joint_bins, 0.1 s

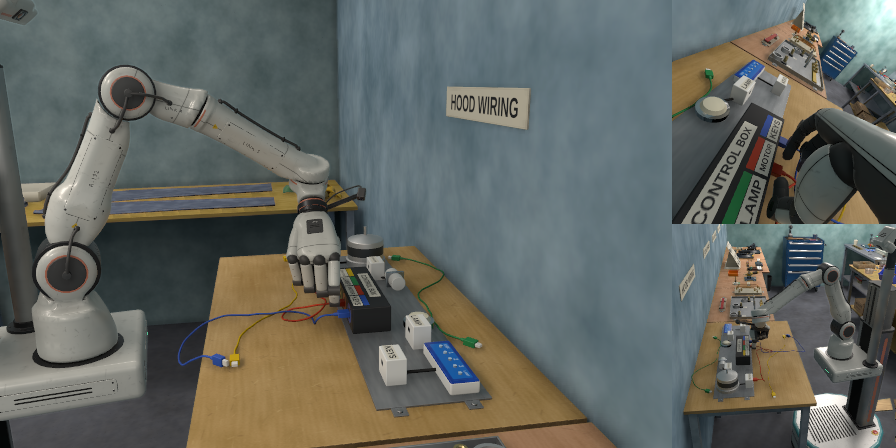R joints -5 17 105 -64 87 105, 572 -96 31, 8 -5 -100, -28 -96 2, 15, tips 24 42 154, 27 96 157, 9 61 97, -14 58 84, -31 56 77. Torso joints 411. Base. Camera 251 -1172 483, 29 93 -24, 95 -30 -2

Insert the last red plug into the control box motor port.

129 124 129 129 131 129 30 128 128 128 128 126 127 128 129 129 128 127 128 128 128 128 128 128 128 128
